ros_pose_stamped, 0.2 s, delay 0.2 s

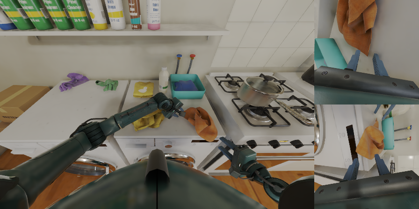R 327 -307 877, 88 24 -41, 40 10 91, 44. L 522 -132 878, 33 -55 -77, -40 65 -64, 36. Base. Head 0 45. Camera 110 1 1358, 71 0 -71, 0 -100 0
right_pose: {position: {x: 0.3273, y: -0.3075, z: 0.8773}, orientation: {x: 0.515, y: 0.664, z: 0.432, w: 0.328}}
right_gripper: {position: 0.0438}
left_pose: {position: {x: 0.5223, y: -0.1324, z: 0.8775}, orientation: {x: -0.256, y: 0.905, z: -0.329, w: 0.090}}
left_gripper: {position: 0.0360}
base: {forward: 0.0000, left: 0.0000, turn_left: 0.000}
head: {pan: 0.000, tilt: 0.784}

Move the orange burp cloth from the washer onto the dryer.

right_pose: {position: {x: 0.3278, y: -0.3078, z: 0.8768}, orientation: {x: 0.515, y: 0.664, z: 0.432, w: 0.327}}
left_pose: {position: {x: 0.5289, y: -0.1432, z: 0.8765}, orientation: {x: -0.256, y: 0.904, z: -0.330, w: 0.090}}
base: {forward: 0.0000, left: -0.0001, turn_left: 0.000}
